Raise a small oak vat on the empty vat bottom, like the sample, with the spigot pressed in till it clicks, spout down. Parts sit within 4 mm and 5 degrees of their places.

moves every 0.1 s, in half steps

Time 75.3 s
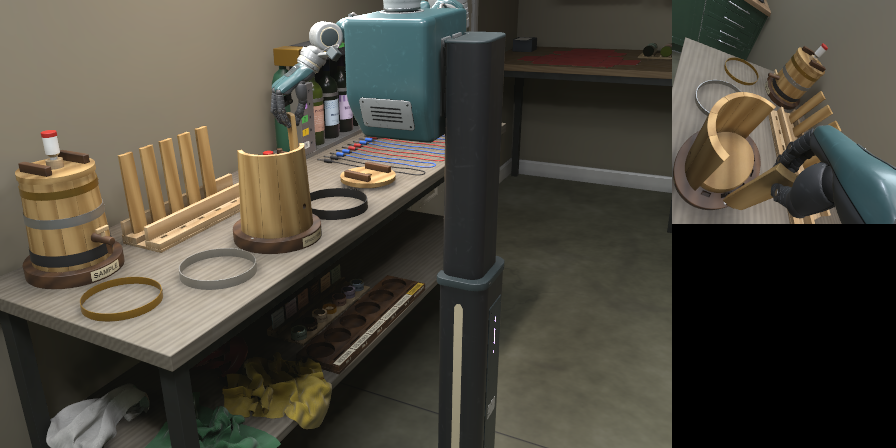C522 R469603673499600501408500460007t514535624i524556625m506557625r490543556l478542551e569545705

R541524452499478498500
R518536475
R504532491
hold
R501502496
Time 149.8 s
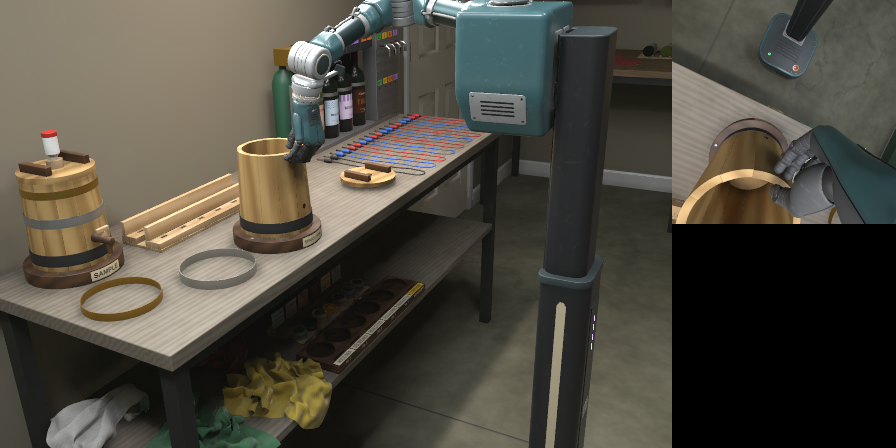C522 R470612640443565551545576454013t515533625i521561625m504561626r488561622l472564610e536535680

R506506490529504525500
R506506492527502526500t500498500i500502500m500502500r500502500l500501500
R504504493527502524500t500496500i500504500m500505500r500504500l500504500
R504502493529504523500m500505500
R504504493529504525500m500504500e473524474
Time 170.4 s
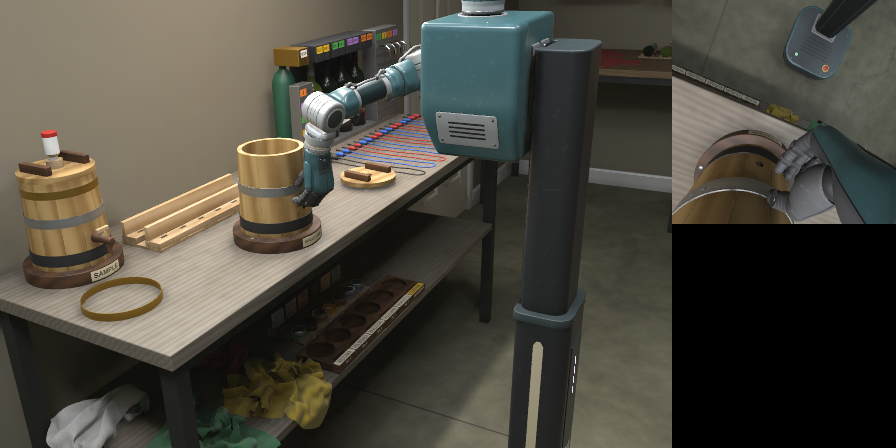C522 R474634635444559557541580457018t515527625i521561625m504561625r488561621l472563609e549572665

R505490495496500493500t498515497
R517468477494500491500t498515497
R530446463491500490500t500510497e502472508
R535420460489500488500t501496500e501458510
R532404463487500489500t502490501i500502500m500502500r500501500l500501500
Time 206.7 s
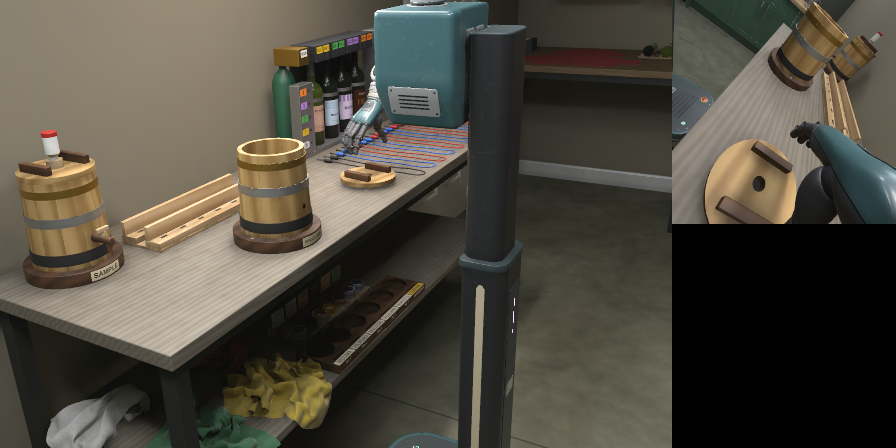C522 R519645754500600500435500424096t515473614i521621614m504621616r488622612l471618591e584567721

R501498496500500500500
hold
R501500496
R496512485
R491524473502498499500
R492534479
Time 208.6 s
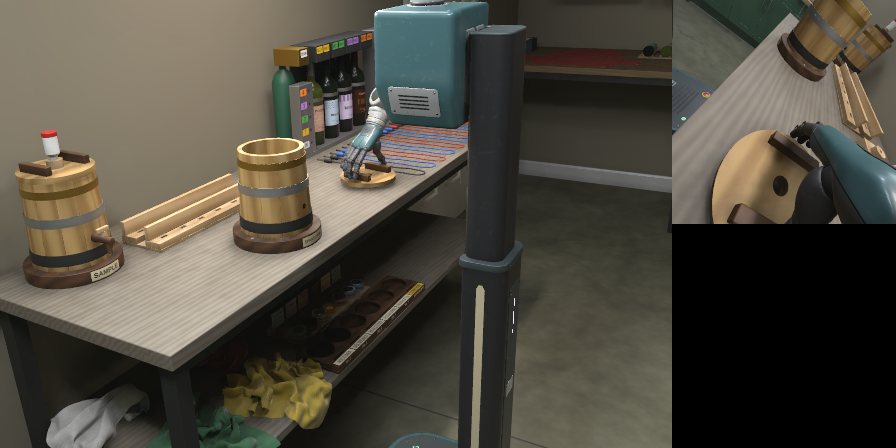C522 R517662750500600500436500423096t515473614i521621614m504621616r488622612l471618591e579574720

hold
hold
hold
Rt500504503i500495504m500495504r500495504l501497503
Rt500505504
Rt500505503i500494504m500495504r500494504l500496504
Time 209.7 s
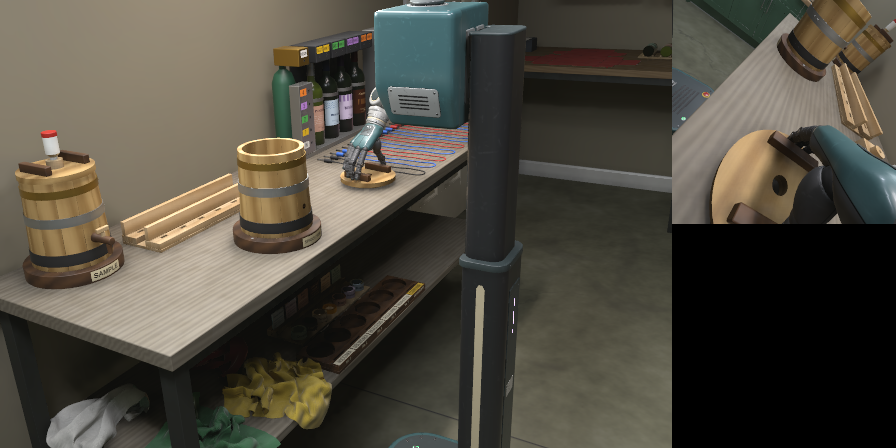C522 R517662751500600500436500423096t515475615i521611621m504610624r488609620l472608600e579574720

Rt500498499m500495502r500496502l500494504
Rm500494502r499500500l500494503
Rm500494501r500501500
Rl500499501
Rm500495501l500502499
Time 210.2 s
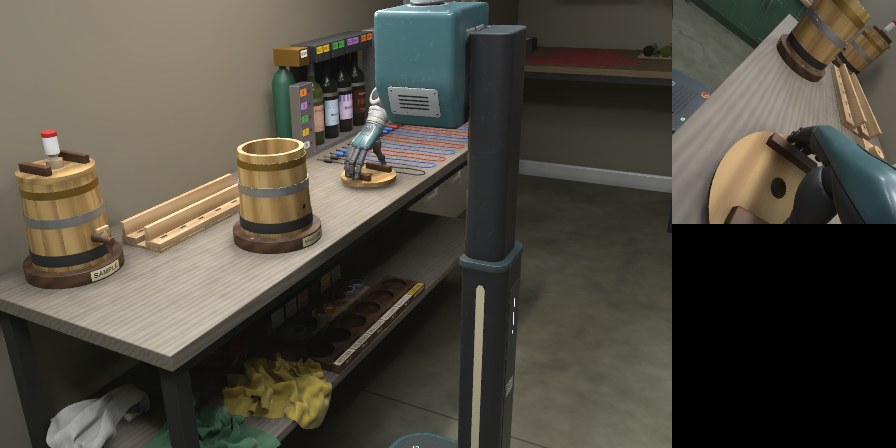C522 R517661751500600500436500423096t515474615i521613621m504606625r488609621l472602603e579574720

hold
Rm500494501
hold
Rm500495500
Rm500495500
Rt500501500i500498501m500499500r500498501
Rt500509504i500492503m500497501r500496501l500497502
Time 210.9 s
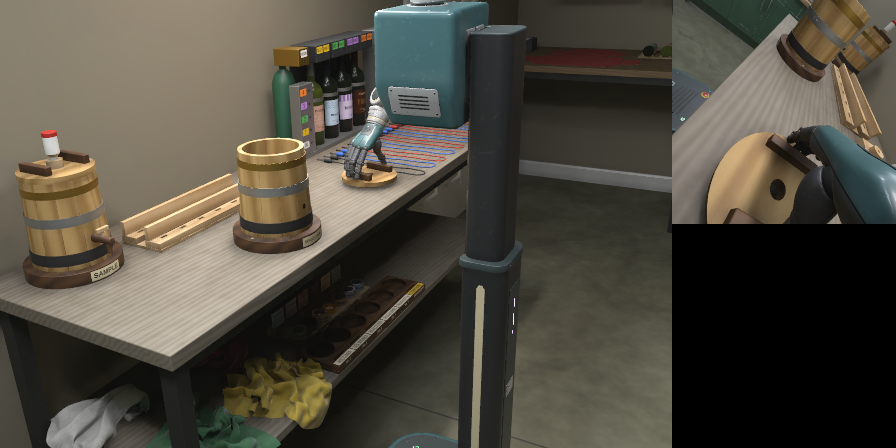C522 R517661751500600500436500424096t516473615i521612621m504603625r488609621l472603603e579574720

Rt500518507i500487504m500494501r500495501
Rt500523508i500485504m500490501r500496501
R498502494500498500500m500487501r500497501
Ri500487503r500496501
Rt498517504m500486501
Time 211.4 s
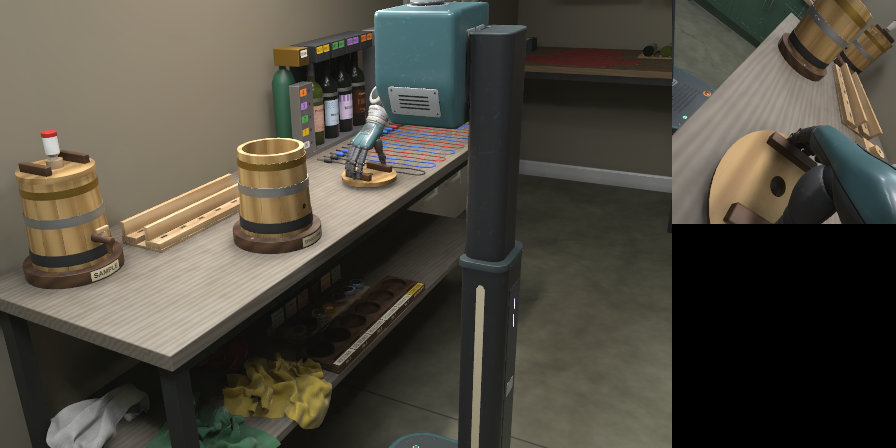C522 R518661751501600501436501423096t517480619i521607623m504606625r488606622l472600605e579574720

hold
R500496492
R500486492
R498468494t497516504r500496501
R499450496
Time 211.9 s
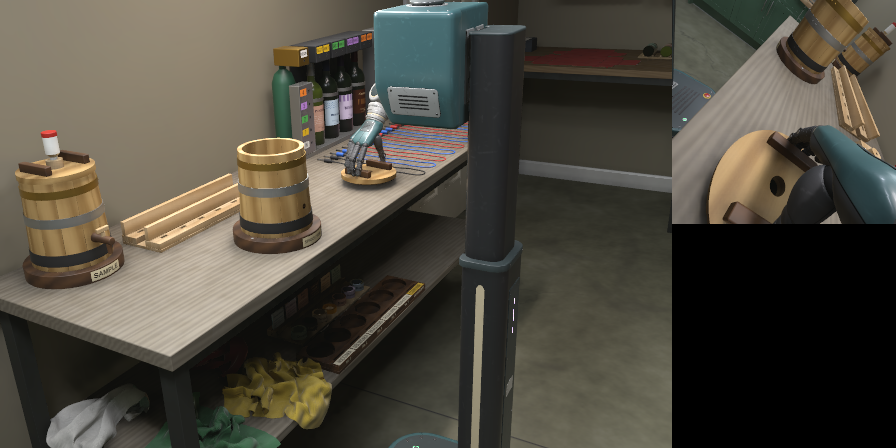C522 R517657751500600500436500423096t517480619i521607623m504606625r488606622l472600605e581573721

R496430491t495515503m500485501
R489410482
R480402470
R470406456498498501500t494514503i500486504r501495501
R462408450498496501500
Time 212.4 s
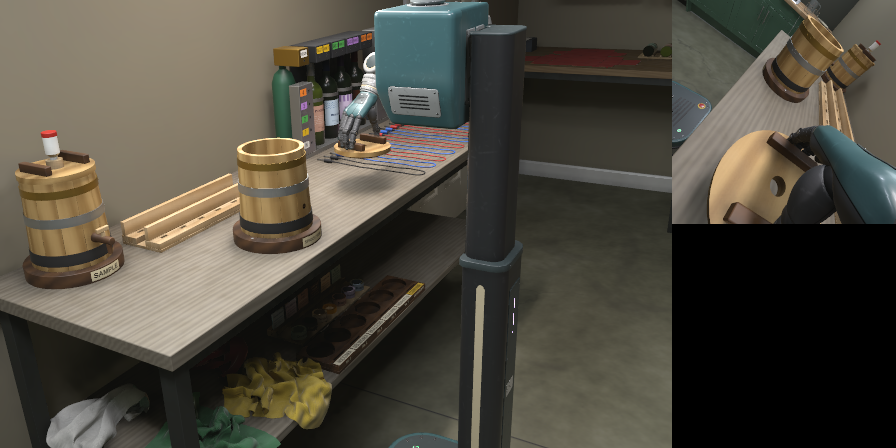C522 R512634744500600500437500422096t516480619i521607623m504606625r488606622l472600605e588562721

R462410448500496500500
R462410448501496502500t495513503m501485502
R463410448498496501500
R464410449498496501500
R463412448t495512502e491490504
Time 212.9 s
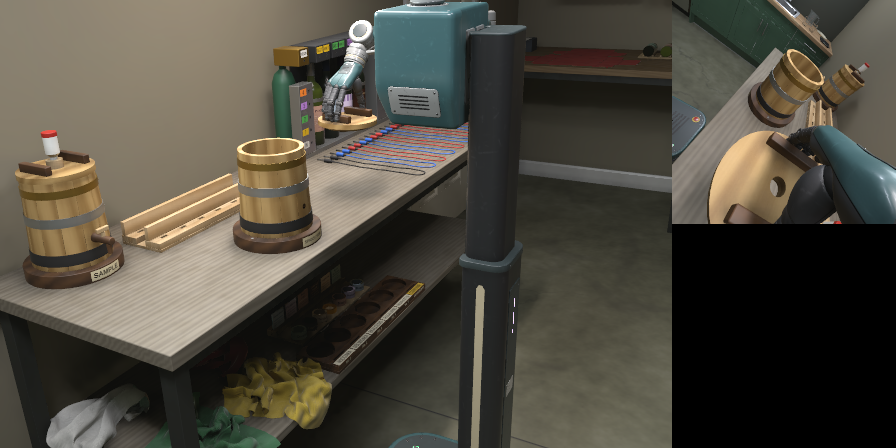C522 R502611731500600500440500420096t515479619i521607623m505606625r488606622l472600605e589558721

R461414446500496500500e485492506
R458416443500496500500e475500509
R454428436498496501500e466504511
R448444427498496501500
R439462419t497512503r500494501
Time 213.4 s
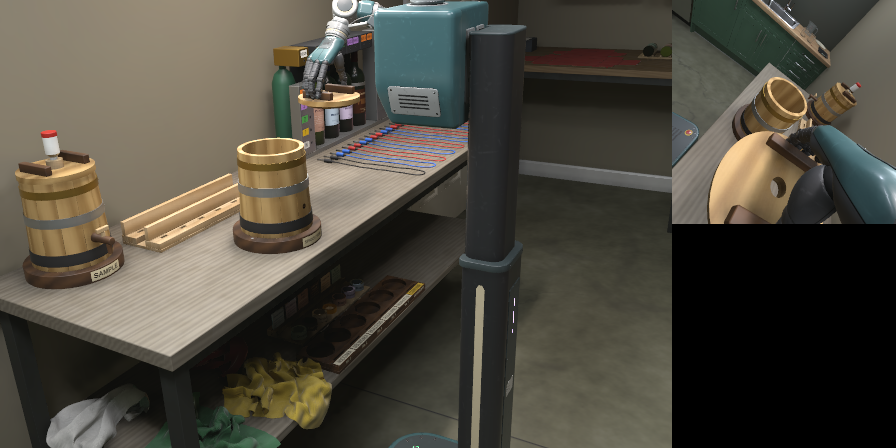C522 R490592714500600500442500418096t514479619i521606623m505605625r488606622l472600605e581558723

R436480415500498500500
R436492413500496500500
R435498411
R437498411499498502500e431514504
R438498413499496502500t498512503e426510501
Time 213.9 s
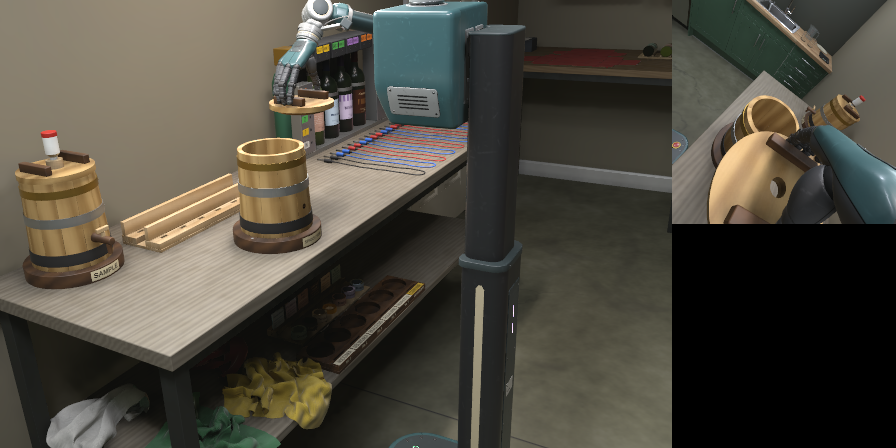C522 R472591691500600500445500417096t515479618i521606623m505605625r488605622l472600605e562563725

R438496413
R435496411500498500500
R435498411500496500500
R438498413
R447498423
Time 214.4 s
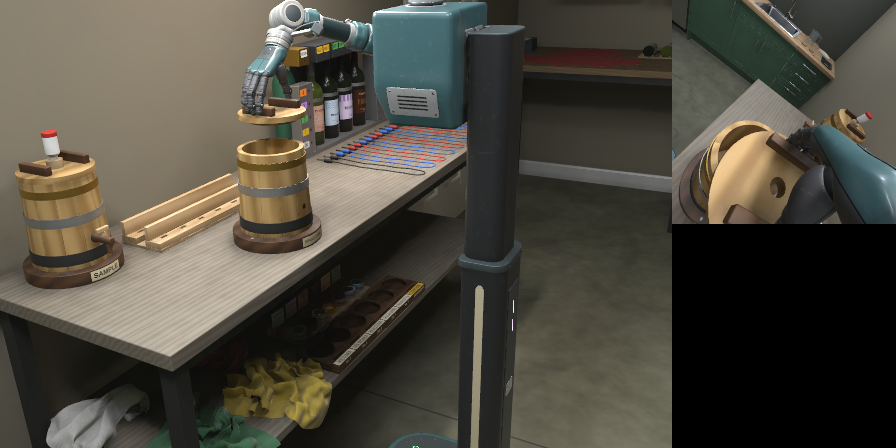C522 R455591668500600500447500415096t516479619i521606623m505605626r488605622l472600605e538567722

R460496440501498502500
R476496463
R492498484i499486503r500494502
hold
hold
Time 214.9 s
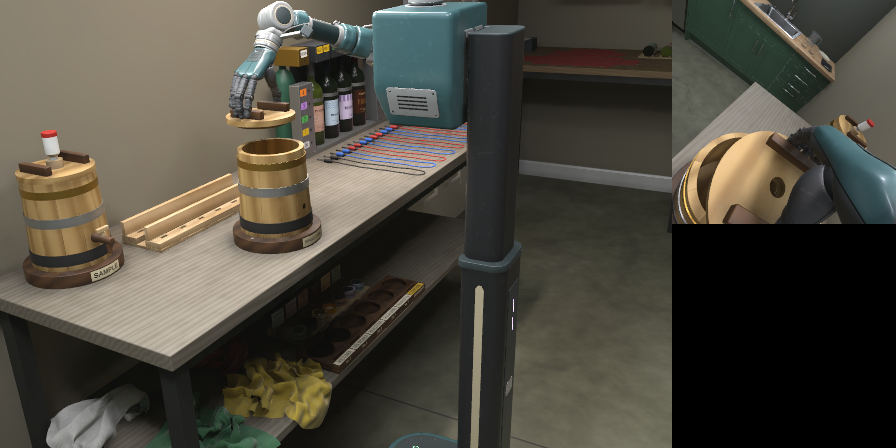C522 R451591661500600500448500415096t516479618i521606623m505605626r488604622l472600605e530567719

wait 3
R501498496
hold
hold
R508508483502498499500e502498501
R517520469504498499500
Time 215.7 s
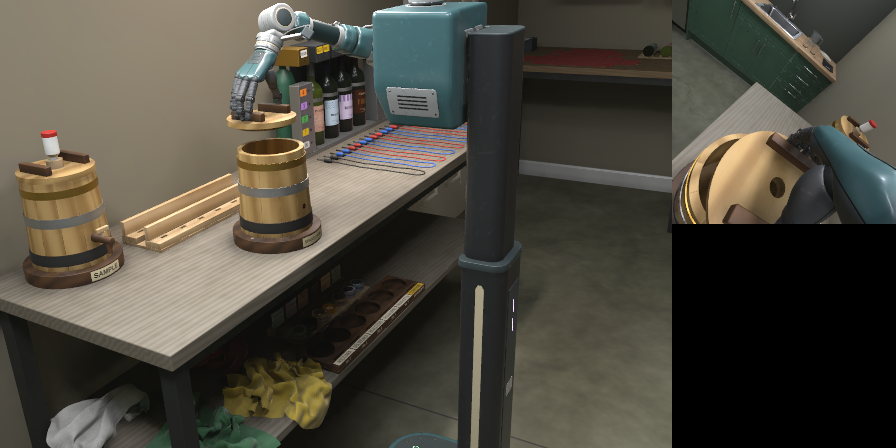C522 R452593660500600501448500414096t516478618i521606623m505604626r488604622l472600605e530567719

R522526459506498500500
R524530457504496501500
R517530469
R508528483502498499500
R502524493
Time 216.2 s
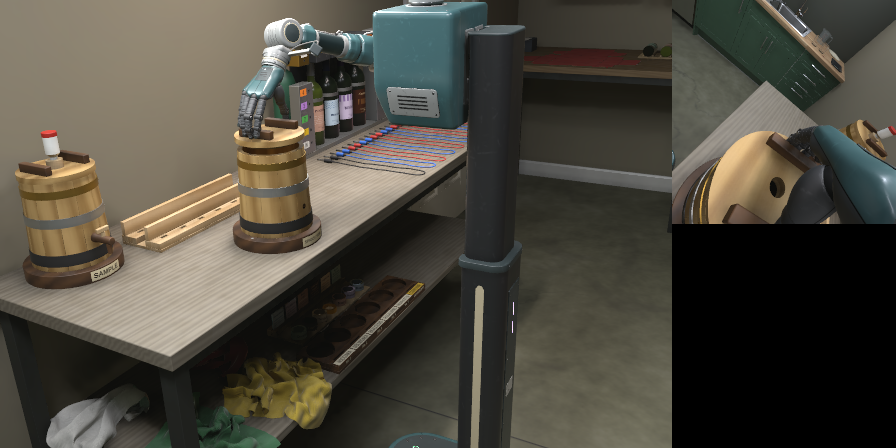C522 R456601653500600503450503413096t516478618i521606623m505604626r488604622l472600605e530571718

R501518496
R501514498
R501514498t495513503i500487503r500496501
R501514498
R501512496
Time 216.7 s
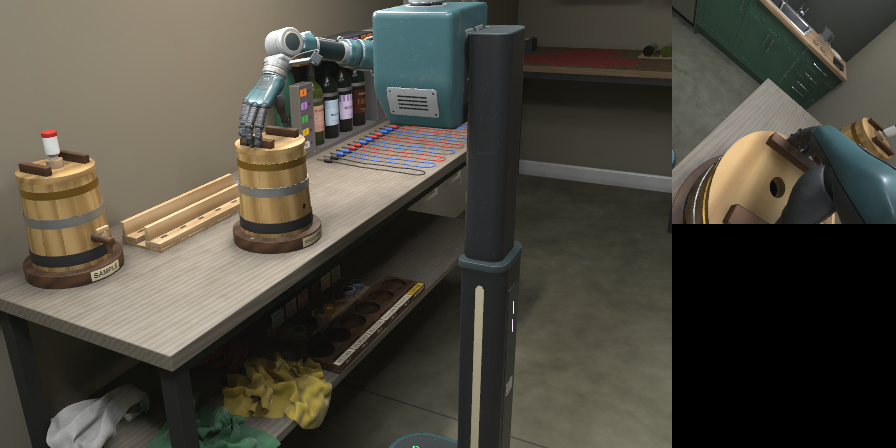C522 R456606653499600503450502413096t516479618i521606623m505605626r488605622l472600605e531573718

R501506496
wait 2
Rt499507503i500494502m500493501r500498501
Rt500501500i500500501m500500501r500501500
R501502496t500499499i500501499m500501500l500501500
R501500498t500499499i500501499m500502499r500502499l500502499
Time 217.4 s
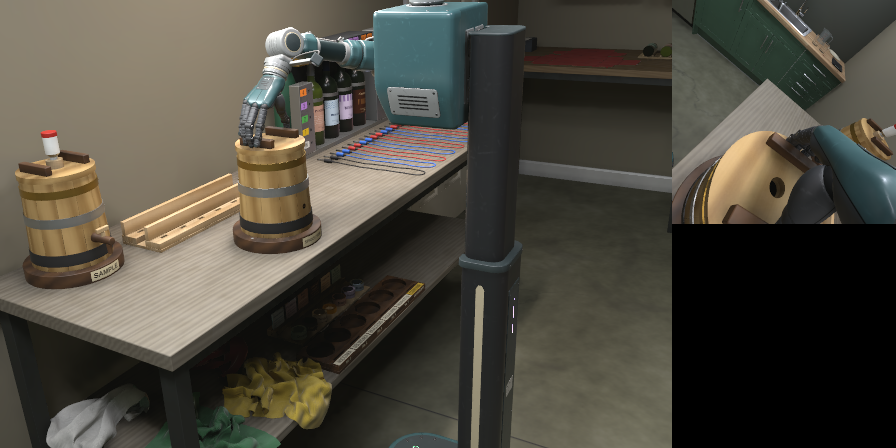C522 R456606653499600503450502413096t516477617i521608623m505606626r488606622l472600605e531573718

R501488498t499499499i500501499m500502499r500503498
R501472496t499498498i500503498m500503498r500503498l500503498
R503454495t498494496i500509494m500513492r500511493l500509494
R503444495t497494496i500511493r500514491l500515489
R501448496t500497498i500510494m499511493
